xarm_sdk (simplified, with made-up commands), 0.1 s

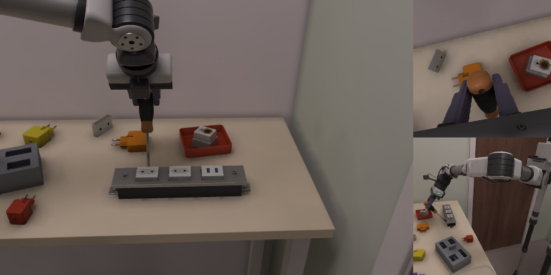R 834 36 134, 53 20 -83, 35 -94 0, 30. Base. Camera 208 -280 474, 81 24 -53, 30 -95 2
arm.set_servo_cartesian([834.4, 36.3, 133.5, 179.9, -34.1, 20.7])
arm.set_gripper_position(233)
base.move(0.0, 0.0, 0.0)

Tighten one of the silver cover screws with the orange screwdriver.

arm.set_servo_cartesian([821.4, 31.5, 144.3, 180.0, -24.9, 20.6])
arm.set_gripper_position(189)
base.move(0.2, 0.0, 0.0)
